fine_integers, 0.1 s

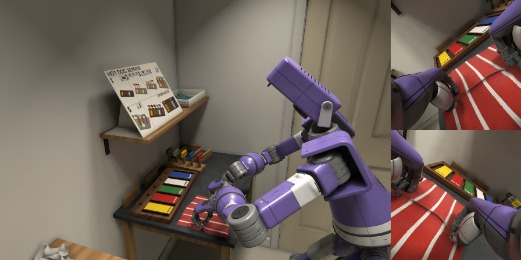R 513 -19 15, 2 0 -100, 100 4 2, 1, tips 15 30 124, 20 47 124, 4 45 125, -13 47 122. L 508 141 14, 1 0 -100, -100 -4 -1, 8, tips 16 -44 122, 21 -71 125, 4 -63 124, -13 -64 122. Base. Camera 162 988 792, 38 -86 -34, -92 -40 -2
51297,-1906,1526,21673,22596,201,118,1450,3007,12433,2046,4744,12449,354,4506,12513,-1262,4657,12178,50817,14148,1389,-22524,21733,-118,779,1636,-4385,12166,2125,-7075,12458,399,-6253,12390,-1272,-6366,12170,0,0,0

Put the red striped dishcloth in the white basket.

51372,-2051,1035,21676,22559,179,0,1562,4211,12133,2049,4384,12341,394,4364,12397,-1262,4699,12178,50599,14221,894,-22572,21789,82,515,1618,-4367,12163,2117,-6626,12382,397,-6243,12392,-1274,-6359,12172,-13,0,1
